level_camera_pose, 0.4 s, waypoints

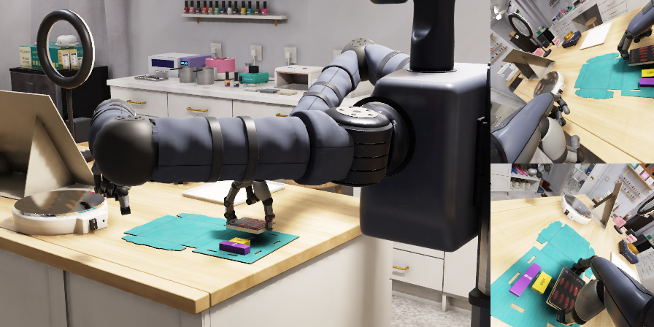R 3 497 1592, 0 100 0, -84 0 55, 75, tips 15 2 125, 24 93 126, 6 92 125, -10 43 56, -22 42 51. L -233 430 1448, 0 100 0, 21 0 -98, 27, tips 16 -18 106, 16 -76 107, 6 -44 74, -10 -40 66, -22 -39 60. Base. Camera 538, 0 23 97, 100 2 0
R501624648500600500416500555075t500500500i500500500m500500500r500500500l500500500 L442608612500600500521500402027t500500500i500500500m500500500r500500500l500500500 B500500500

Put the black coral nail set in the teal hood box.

R501627648500600500417500555061t500513500i499494500m500493500l501500500
